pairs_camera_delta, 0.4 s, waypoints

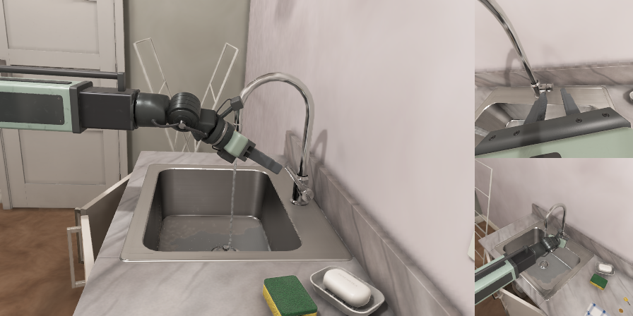R 84 17 933, 77 45 45, 35 29 -89, 34. Camera 1375, 7 -94 -32

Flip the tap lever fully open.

position x=+0 y=+4 z=-14 rotation rx=+0.8 ry=+0.5 rz=+0.3
